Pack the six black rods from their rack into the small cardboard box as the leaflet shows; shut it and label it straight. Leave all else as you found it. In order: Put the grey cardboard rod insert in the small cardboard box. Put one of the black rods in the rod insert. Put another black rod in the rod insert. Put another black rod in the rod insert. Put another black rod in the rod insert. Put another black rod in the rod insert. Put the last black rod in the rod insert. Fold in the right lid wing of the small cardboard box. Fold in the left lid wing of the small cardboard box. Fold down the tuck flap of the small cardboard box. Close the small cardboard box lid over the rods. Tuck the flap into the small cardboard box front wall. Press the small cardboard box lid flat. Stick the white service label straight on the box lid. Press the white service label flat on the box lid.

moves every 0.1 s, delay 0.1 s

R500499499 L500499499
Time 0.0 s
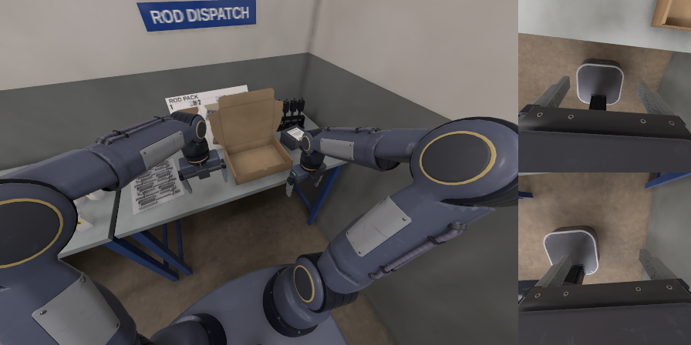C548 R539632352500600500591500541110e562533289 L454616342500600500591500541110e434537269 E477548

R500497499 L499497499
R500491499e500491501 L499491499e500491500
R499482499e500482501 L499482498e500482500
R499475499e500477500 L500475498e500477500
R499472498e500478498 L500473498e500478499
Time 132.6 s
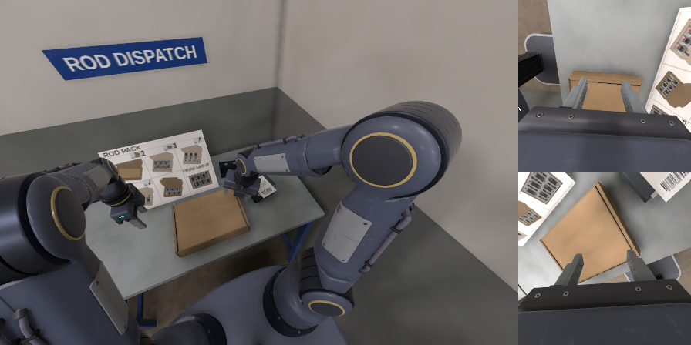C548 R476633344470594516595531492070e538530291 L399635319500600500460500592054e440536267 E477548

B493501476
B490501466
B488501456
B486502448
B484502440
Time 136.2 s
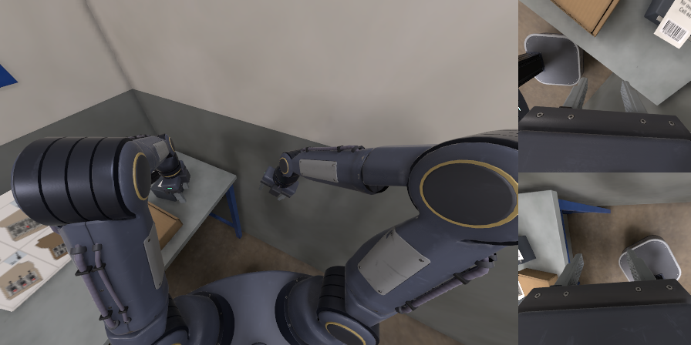C548 R516633345478594526586531459070e556529274 L435635349500600500495500600054e456535286 E497549

E658503
E649503
E629503
E600502
E563501
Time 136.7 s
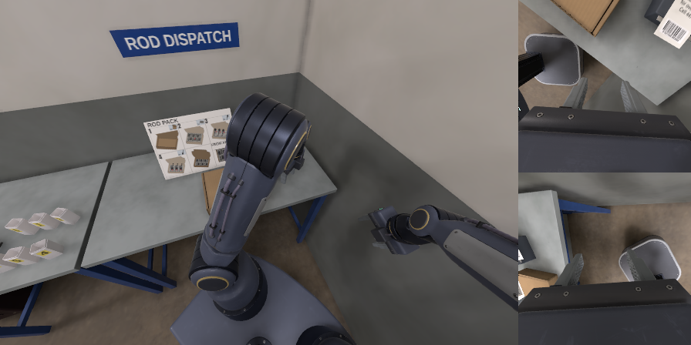C549 R589632303502594534534531411070e569529224 L533635362500600500565500576054e505535301 E541550

hold
hold
hold
hold
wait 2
L501504502499506505476
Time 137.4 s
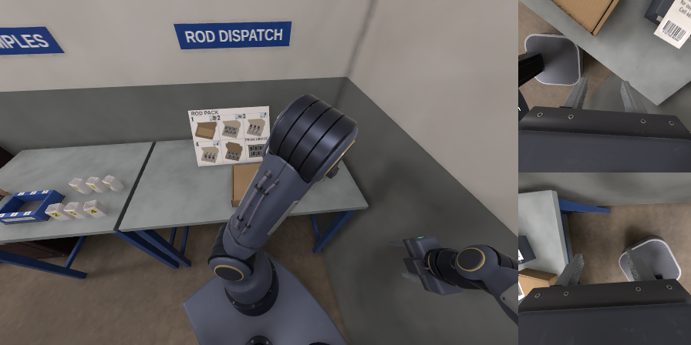C549 R599632288507594533519531407070e567529213 L554635355500600500577500564054e516535300 E550550

L503508506499512510500
L505511508498515513500
L504510508498515513500
L503509508498515512500
L504509508498515512500
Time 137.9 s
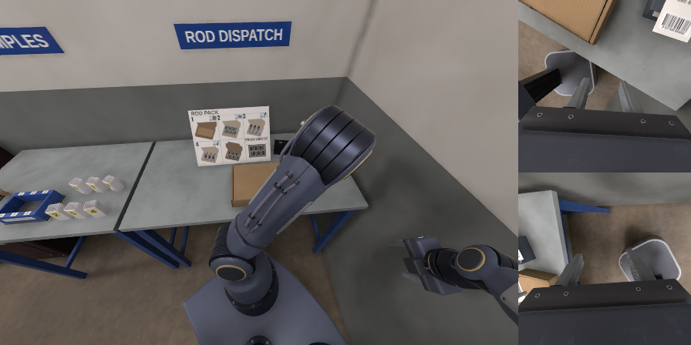C549 R599632288507594533519531407070e567529213 L555639358484599499586515549040e526541303 E550550

L504509508498514512500
L504509508499514512500
L504508508499515512500
L504509509499515513500
L505509509498515513500
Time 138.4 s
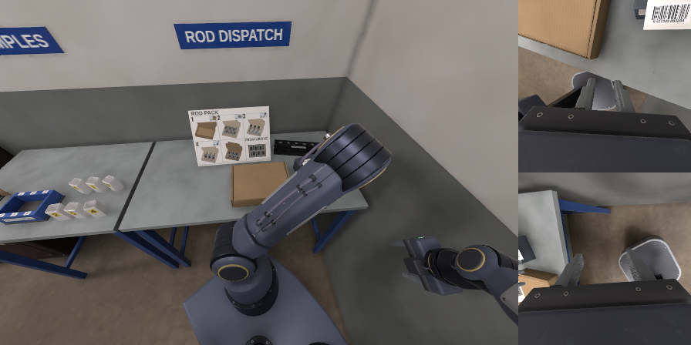C549 R599632288507594533519531407070e567529213 L558643362463593502590536525030e538551306 E550550

L505509509498514512500
L504508509498514512500
L504508509498515512500
L505508510498515513500
L505508510499514512500
